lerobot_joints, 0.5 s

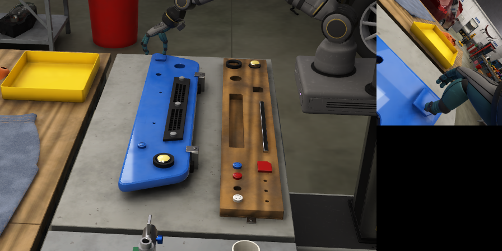R joints 20 58 7 59 11 28 -27, 675 -139 57, 0 0 -100, 100 0 0, 49, tips 13 8 105, 18 70 106, 3 69 106. Torso joints 526. Base. Camera 453 1943 969, 4 -86 -50, -100 -6 2
{"j1.pos": 20.2, "j2.pos": 57.5, "j3.pos": 6.7, "j4.pos": 59.2, "j5.pos": 11.4, "j6.pos": 28.4, "j7.pos": -26.6, "grip.pos": 60, "thumb_x.pos": 12.8, "thumb_y.pos": 8.2, "thumb_z.pos": 104.7, "index_x.pos": 18.0, "index_y.pos": 69.8, "index_z.pos": 106.0, "middle_x.pos": 3.4, "middle_y.pos": 68.9, "middle_z.pos": 105.6, "t1.pos": 525.8, "forward.pos": 0.0, "left.pos": 0.0, "turn_left.pos": 0.0}

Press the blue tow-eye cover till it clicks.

{"j1.pos": 19.5, "j2.pos": 64.2, "j3.pos": 6.4, "j4.pos": 52.3, "j5.pos": 11.2, "j6.pos": 28.7, "j7.pos": -26.5, "grip.pos": 60, "thumb_x.pos": 12.8, "thumb_y.pos": 9.2, "thumb_z.pos": 104.7, "index_x.pos": 18.0, "index_y.pos": 70.2, "index_z.pos": 106.0, "middle_x.pos": 3.4, "middle_y.pos": 69.3, "middle_z.pos": 105.6, "t1.pos": 525.7, "forward.pos": 0.0, "left.pos": -0.1, "turn_left.pos": 0.0}
